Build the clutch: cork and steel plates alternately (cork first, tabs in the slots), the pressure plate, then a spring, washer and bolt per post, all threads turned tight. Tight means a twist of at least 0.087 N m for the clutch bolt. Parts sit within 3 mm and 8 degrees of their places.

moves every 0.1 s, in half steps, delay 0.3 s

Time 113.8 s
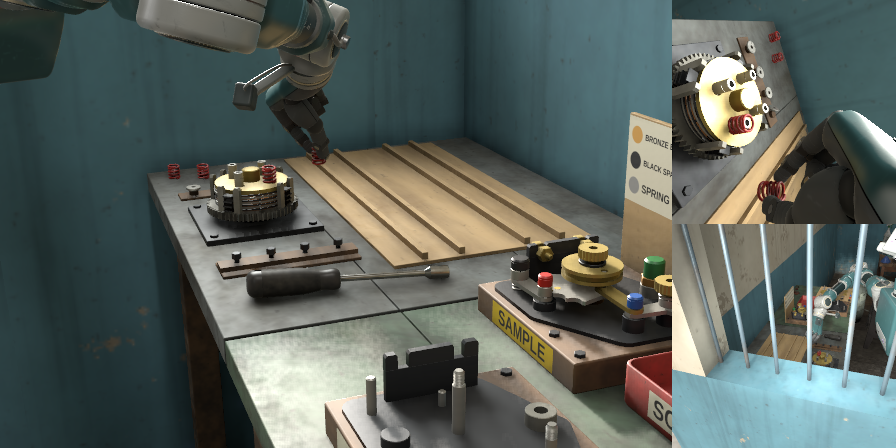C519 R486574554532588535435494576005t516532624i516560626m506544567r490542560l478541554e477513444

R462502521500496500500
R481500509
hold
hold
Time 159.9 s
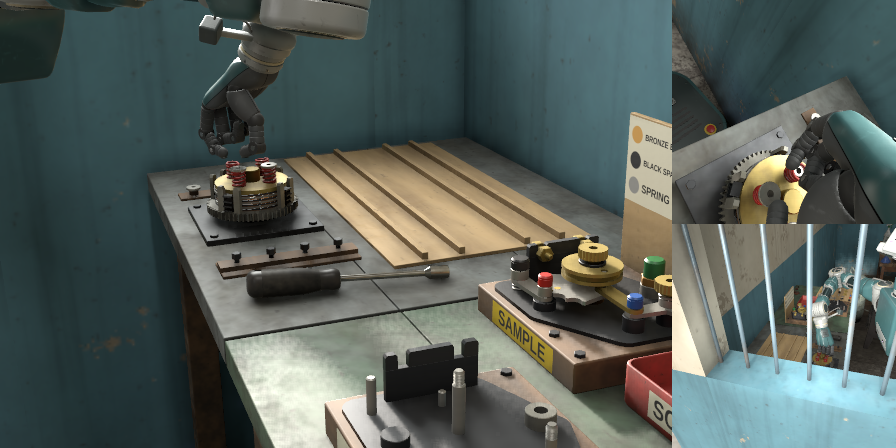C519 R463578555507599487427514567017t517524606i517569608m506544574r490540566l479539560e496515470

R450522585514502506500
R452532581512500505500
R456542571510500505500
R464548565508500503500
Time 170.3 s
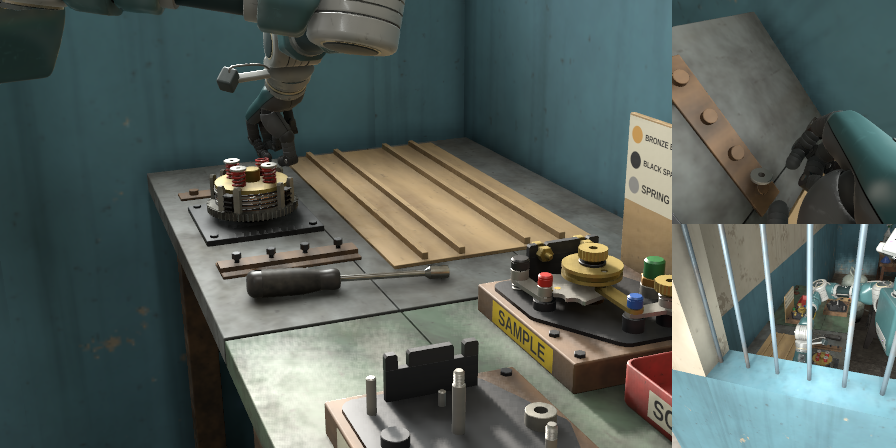C519 R475594597520598505450506586018t517524606i517570608m507544574r490541566l478539559e504524500

R491504502510530481500
R491504502510528481500e491536514
R493504501508528479500
R494504503508528479500
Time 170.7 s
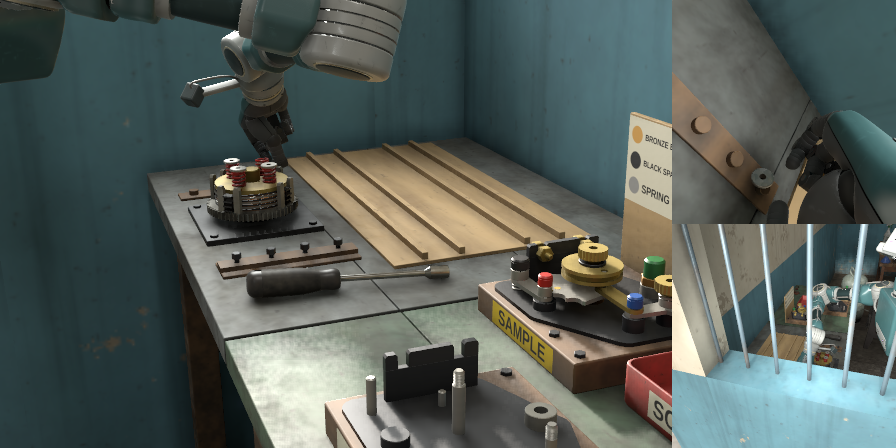C519 R474594597534594505471506595018t517524606i517570608m507544574r490541566l478539559e502532500

R494504503507528481500
R493506501508528482500
R493512501506522486500
R494516500503514489500
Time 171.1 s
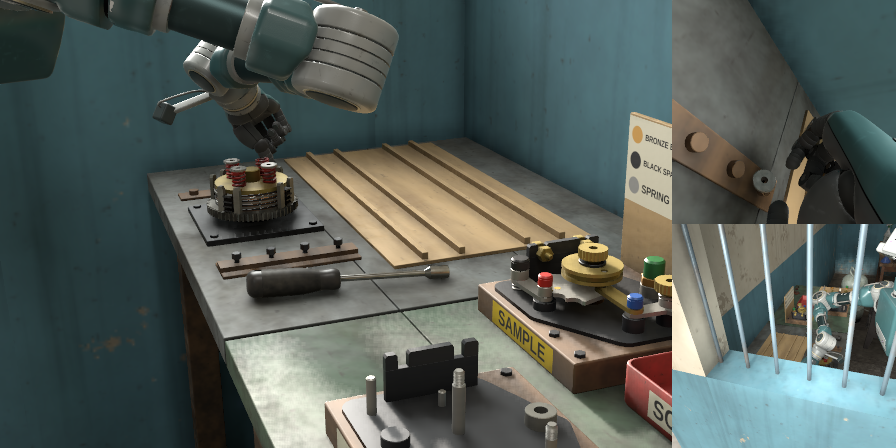C519 R474595597548588501492503600018t517524606i517570608m507544574r490541566l478539559e500540505

R497518500
R497518500500502497500
R497512500
hold
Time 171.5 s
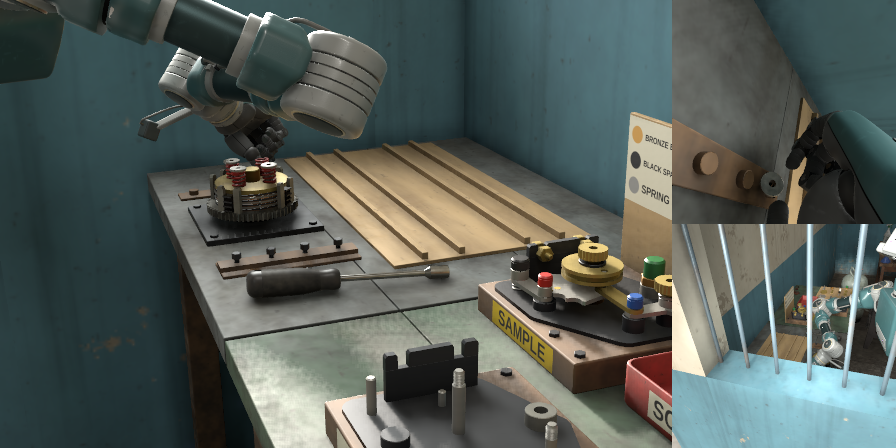C519 R473598597555584498503500600018t517524606i517570608m507544574r490541566l478539559e497547509

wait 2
Rt501505501i501495500
hold
Ri501495500
Rt500502500i500495500
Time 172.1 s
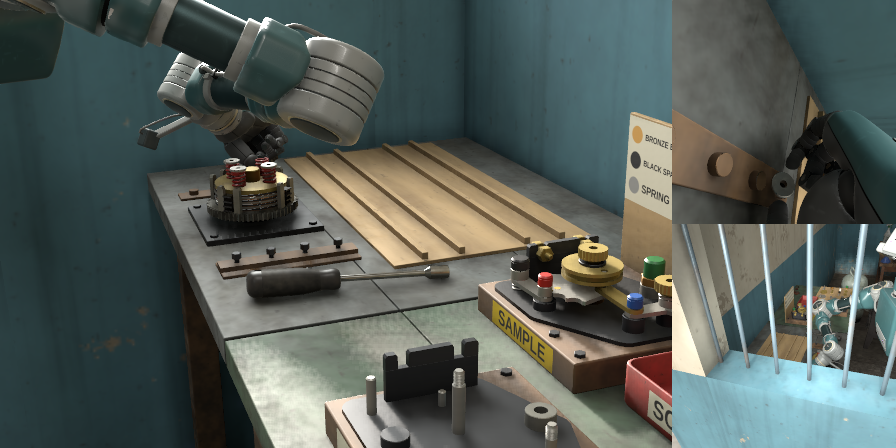C519 R473600597555584498504500600018t517524606i517570608m507544574r490541566l478539559e497548509

Ri500495500
Rt500502499i501495500
Rt500503499i500500499
Rt500501499i500498499
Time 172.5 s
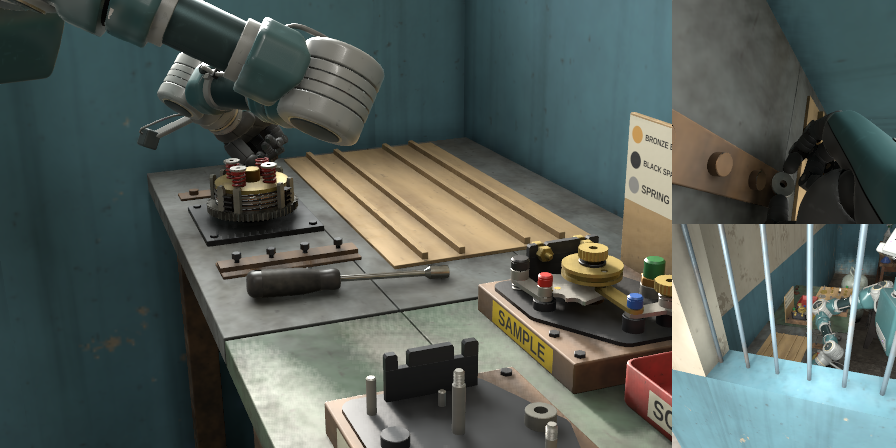C519 R473600597555584498504500600009t518529607i518563608m507544574r490541566l478539559e497548508

Rt500503498i500496498m500500497r500500498l501500498
Ri501495498r500500497
Rt500504498i501495498m500500497l501501497
Rm500500497r500500497
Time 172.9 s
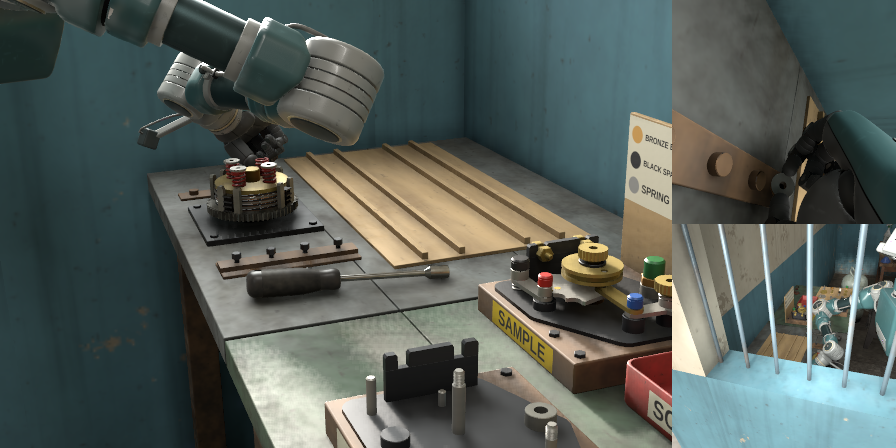C519 R473600597555584498504500600008t517530606i518561608m507544574r490541566l478539559e497548508

Rm500500497r500500497l501500498
Rm500500497l500500498
Rm500500497r500500497l500500498
R499494501
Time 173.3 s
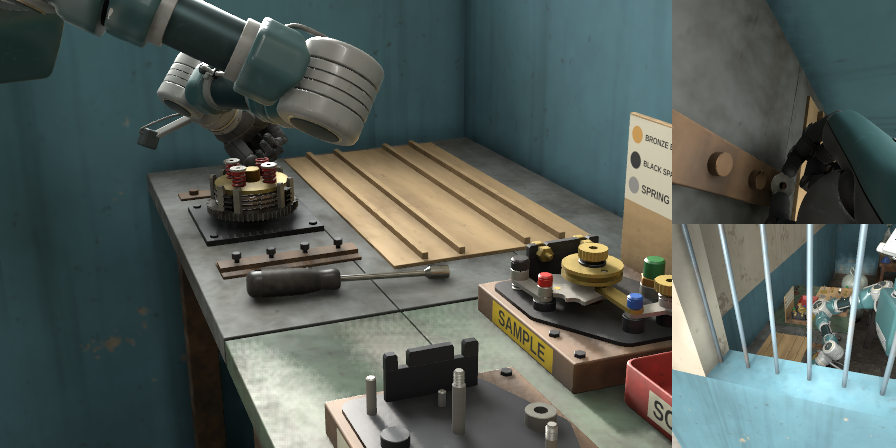C519 R473600597555584498504500600006t518531607i518560607m507544570r490541562l479540556e497548508

R499484501m500500497r500501497l500501498
R499472499500496503500
R499460490497492508500
R501458480494486514500m500501498r500501498l500501498e522448467
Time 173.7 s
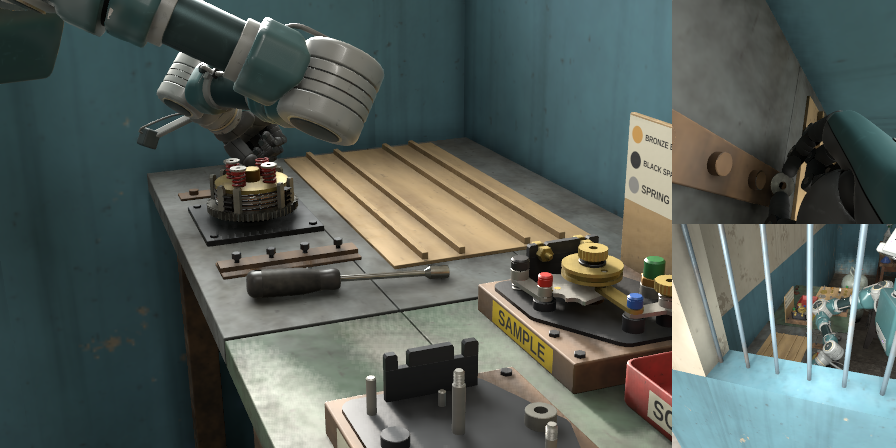C519 R473599597555584498504500600006t518531607i518560607m507544566r490541559l479540554e497547509

R501464475490478519500
R501470475489474523500
R501474475489474523500
R501476477490476525500
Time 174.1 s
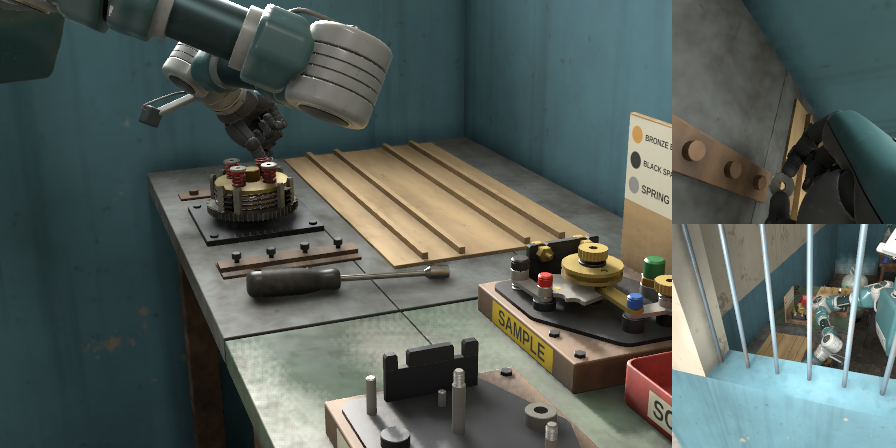C519 R473591594548587500495503600006t518531607i518560607m507544564r490542557l478542552e501538502

R501478477490476525500
R504480478489474523500
R503482476489474523500
R501482477489476526500
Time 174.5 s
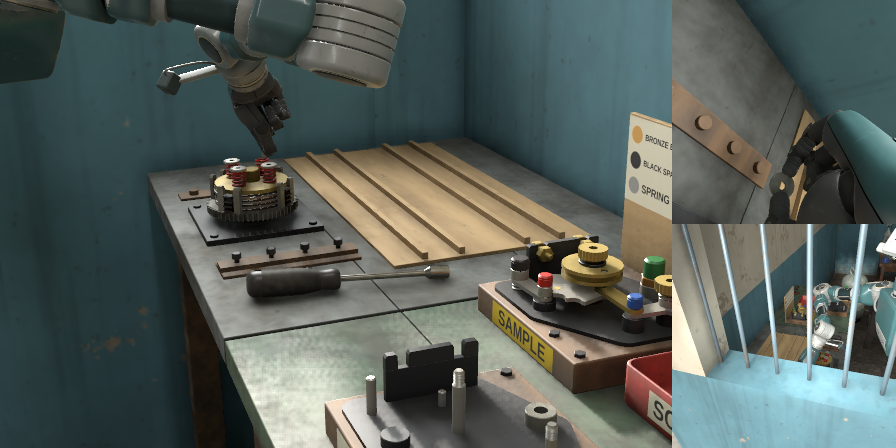C519 R474586589532595500476508597006t518531607i518560607m507545563r490542556l478542551e503526492

R501484477489476526500
R501486475490474525500
R502488472489474523500
R502490472489474523500
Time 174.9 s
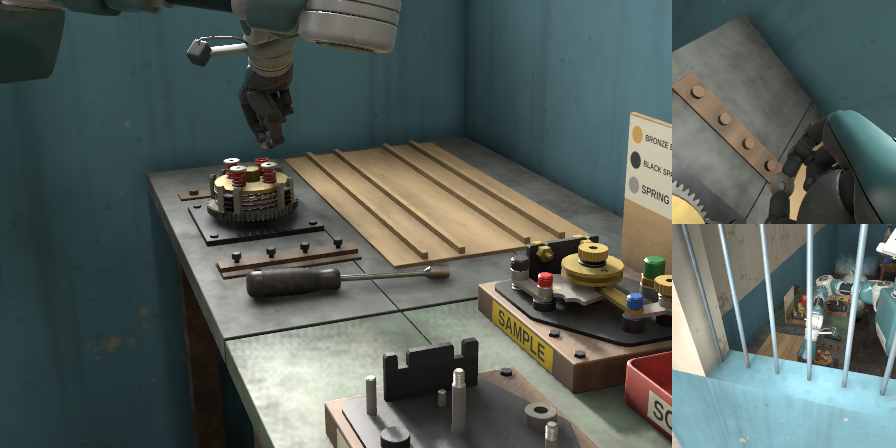C519 R474582584515599497457509590006t518531607i518560607m507545563r490542556l478542551e503519487

R500492470487474525500
R502494466490474525500t501504497i501496500r500501500
R501496462490476525500e497504494
R501498459492482518500
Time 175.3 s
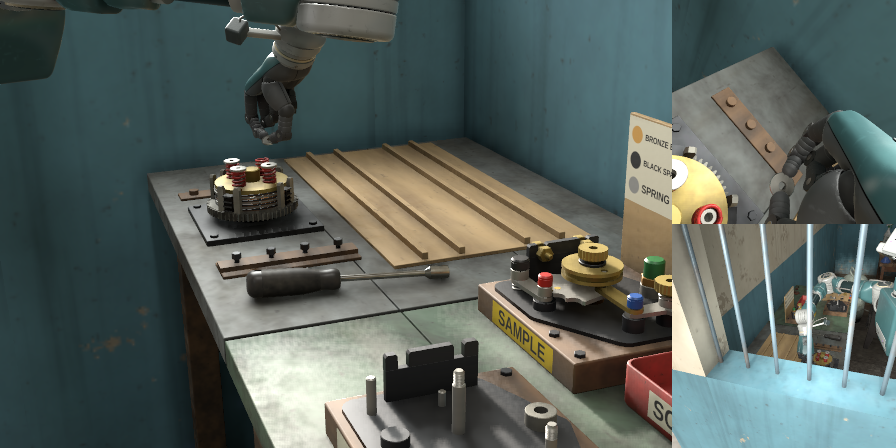C519 R475580577498600491439506579006t518531607i518560607m507545563r490542556l478542551e502519485

R499498460494490508500
R498500467
R497500484500500500500
R497500497500500500500
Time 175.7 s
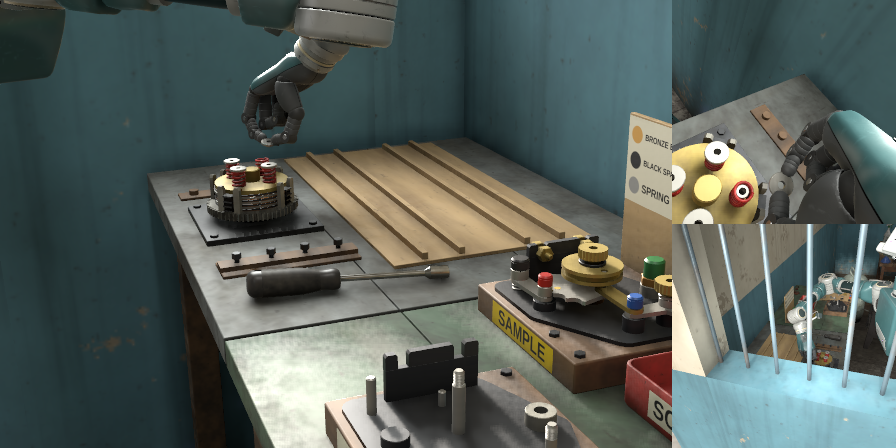C519 R475579569485598484427500569007t518531607i519561609m507545563r490543556l478542551e501519482

hold
hold
R492504497490500509500
R486508494481500517500
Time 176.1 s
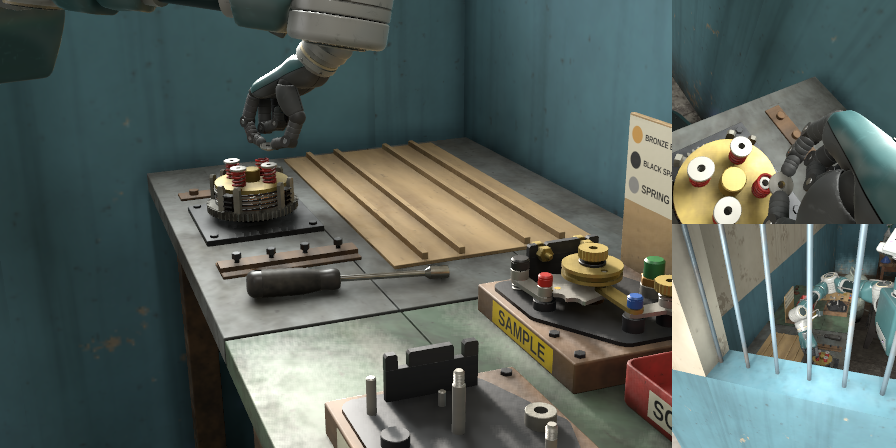C519 R475579566485597484427500568007t518531607i519561609m507545563r490543556l478542551e500519480

R488510495482500516500
R492510497491500508500
R495512497497500503500
R496510498
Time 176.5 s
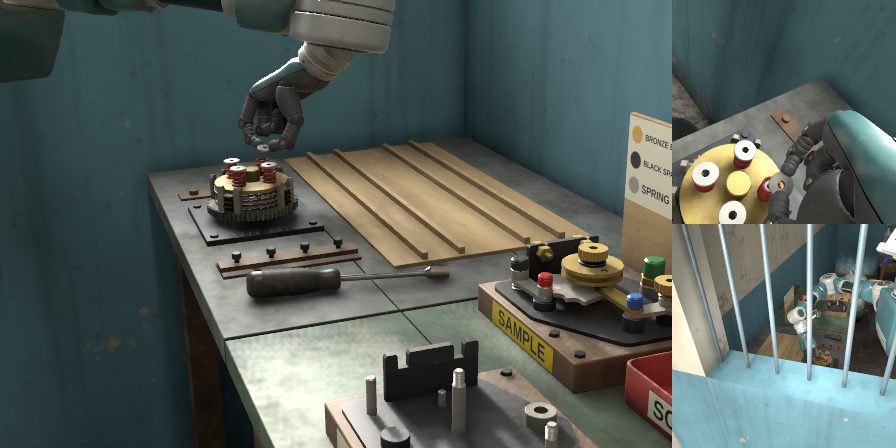C519 R473580565477594475427500568007t518531607i519561609m507545563r490543556l478542551e501521483

hold
Ri500495497
hold
hold
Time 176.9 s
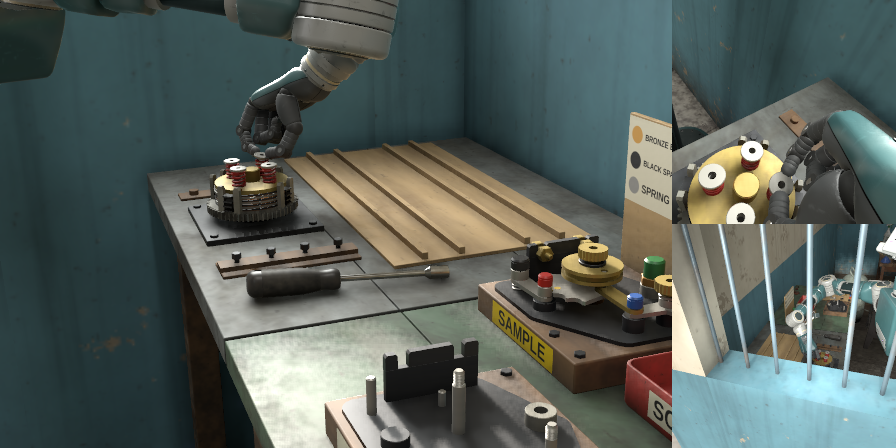C519 R472582564475593473427500568007t518531607i519561609m507545563r490543556l478542551e501522484

Rt500502499i500498500
Rt500501500i501500501
Rt500499500i500501501
Rt500498500i500502500
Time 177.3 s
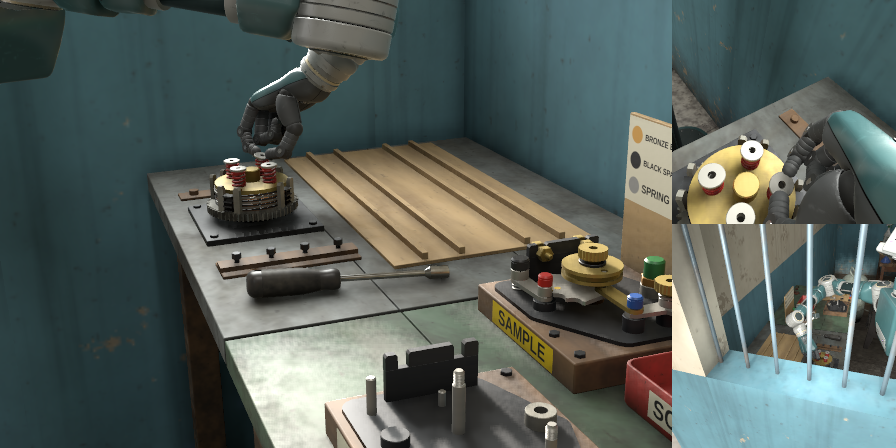C519 R472582564475593473427500568006t519531607i518560607m507545563r490543556l478542551e501522484

Rt500497500i500502500
Rt500497500i500503500
Rt499494500i499507500m500499504r500500503l500499503
Rt499496500i499506499m500498507r500499504
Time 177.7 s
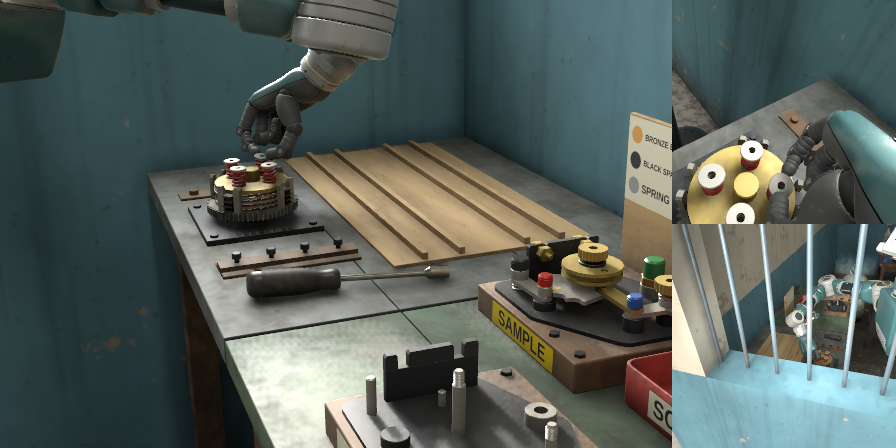C519 R472582564475593473427500568009t518530607i518562609m507545563r490543556l478542551e501522484

Rt499497499m500498507r500497505l501498506
Rt499500499m500500506r500498505l500499503
Rm499501504r500500504l500500503
Rm499501503r500501503l500500502
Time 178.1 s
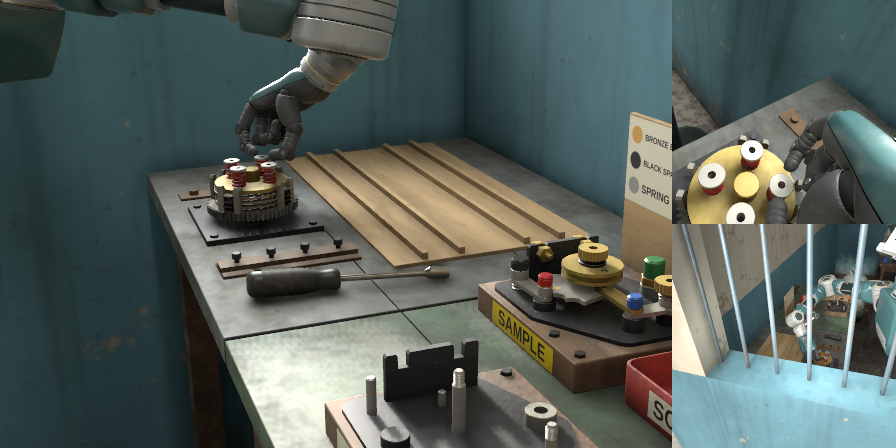C519 R472582564475593473427500568017t518524607i517569608m507543568r490542559l478541553e501522484

Rm500500502r500500502
Rr500500502
Rl501500501
R497490500r500500501
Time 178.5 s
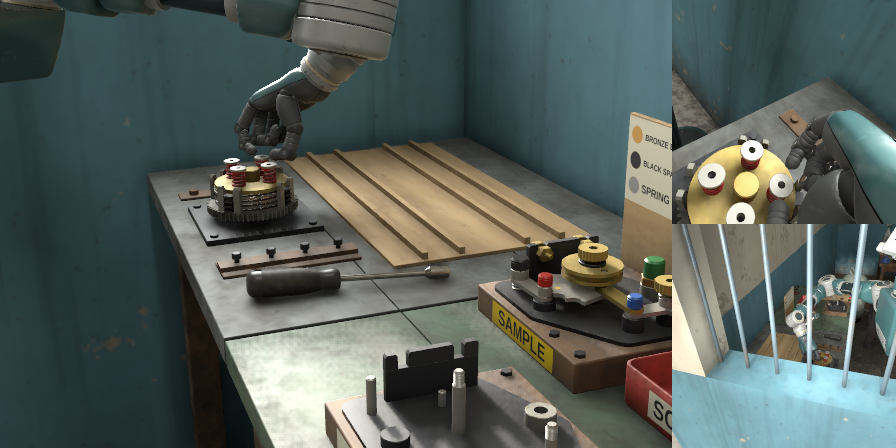C519 R472582564475593473427500568017t517524606i517569608m506543574r490541565l478540558e501522484

R497470500
R496454501l500499501e502478496
R496454501e502478496
R497466500e501484501
R499484501
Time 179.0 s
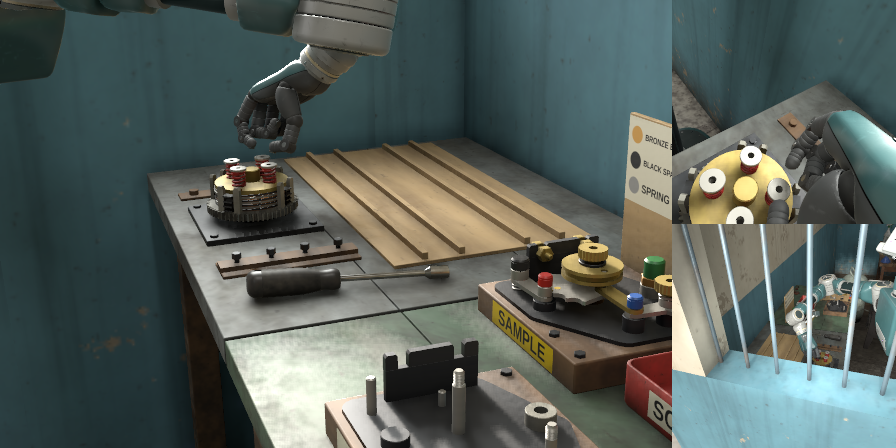C519 R472577564475593473427500568017t517524606i517569608m506543574r490541566l479540559e501519483

hold
hold
Rt500499501i499501502
Rt501494509i498508511
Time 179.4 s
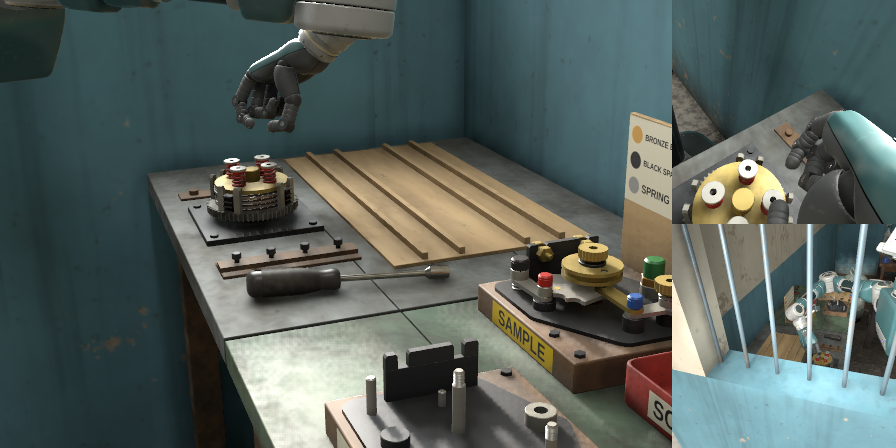C519 R472573564475593473427500568017t517524606i517569608m506543574r490541566l478539560e502517483

Rt501482517i497522517
Rt501472516i499529513
Rt498471508i500523505
Rt499482501i501511500
Rt498491499i501506499
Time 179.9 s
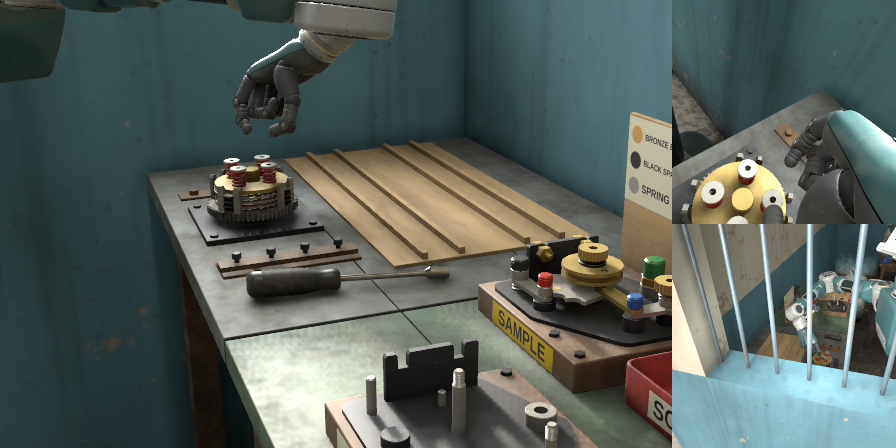C519 R472573564475593473427500568037t518513620i514586623m506543574r490541566l478539560e502517483

Ri500503499
Rt499498499
hold
hold
R497486500t499508502i500497501
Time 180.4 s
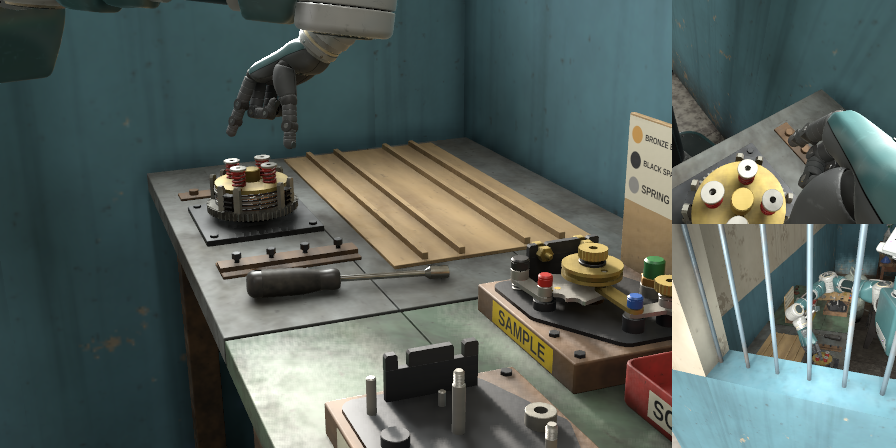C519 R472573564475593473427500568071t516488623i515604624m506543574r490541566l478539560e502517483

R500476494t500514501i500492501
R510480478501496499500t500517501i500488501
R521494460506490497500t500512500i500490500
R528508448510486496500t500512500
R529516445513482494500t500513500i500493499
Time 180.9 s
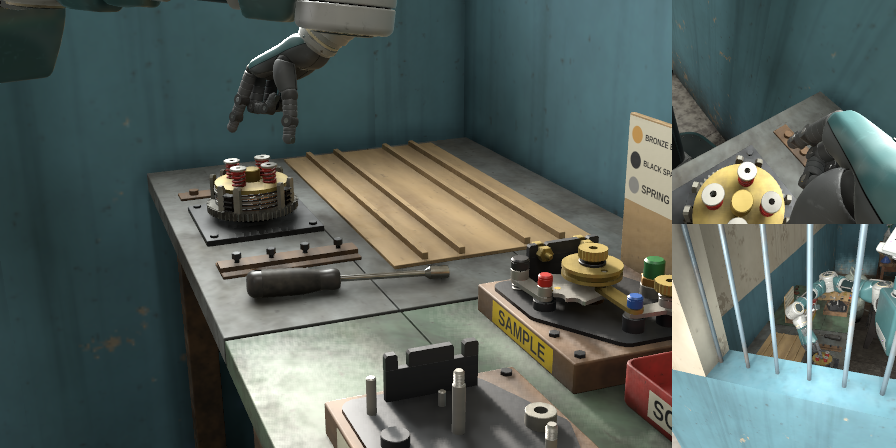C519 R473570563475593473427500568057t515498624i515598626m506543574r490541566l478539560e501516481

R527518449513478494500t500512500i500489500
R525518453514478495500t500510500i500488500
R524516455514480495500t500509500i500488500e482496465
R524516455513480494500t500508500i500488500
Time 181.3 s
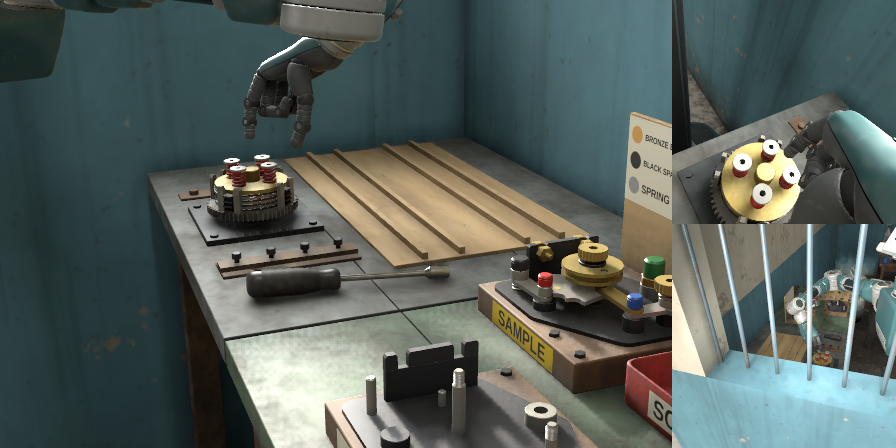C519 R479572552481596479419497559036t515514624i515587625m506543574r490541566l478539560e497517471

R524516455513480494500t500508500i500488500
R524518455513480494500t500500499i500496500
R525520453513478494500t501506498i501492498m500500498r500500498l501501498
R525520453514478495500t500502500i500497500m499500500r500499500l501500500
